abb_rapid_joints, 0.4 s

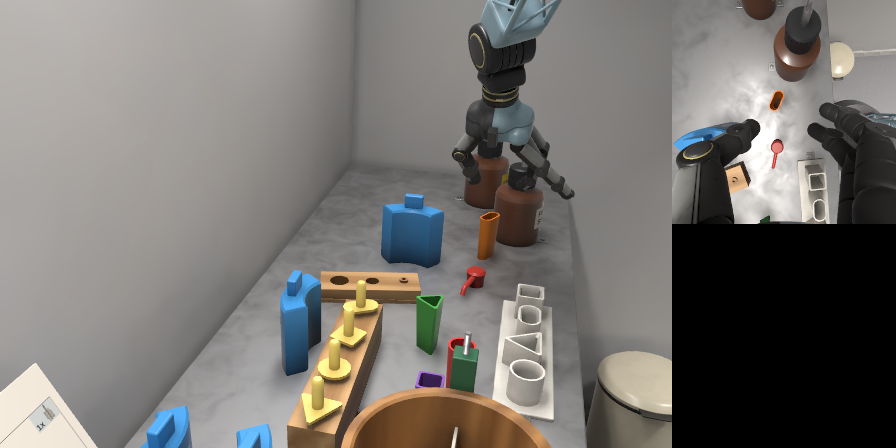R joints -20 57 -59 119 52 33 128, 528 -336 191, -13 -34 -93, -95 30 2, 64, tips 0 -45 176, 30 55 178, 0 43 178, -30 125 156. Torso joints 641. Base. Camera 706 830 623, 10 -90 -42, -99 -11 1
MoveAbsJ [-20.1,57.2,-59.4,119.5,52.2,32.7,127.8], vmax, fine, tool0;
g_MoveTo 64.4;
Set_thumb [0.0,-44.8,175.6];
Set_index [30.3,54.8,178.1];
Set_middle [0.0,42.9,178.2];
Set_ring [-30.3,125.2,156.4];
Set_torso [641.2];
Set_base [0.0,0.0,0.0];

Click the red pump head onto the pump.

MoveAbsJ [-23.6,58.1,-45.9,124.5,56.4,7.8,114.8], vmax, fine, tool0;
g_MoveTo 64.1;
Set_thumb [0.0,-44.4,175.6];
Set_index [30.3,54.4,178.0];
Set_middle [0.0,43.0,178.2];
Set_ring [-30.3,125.3,155.9];
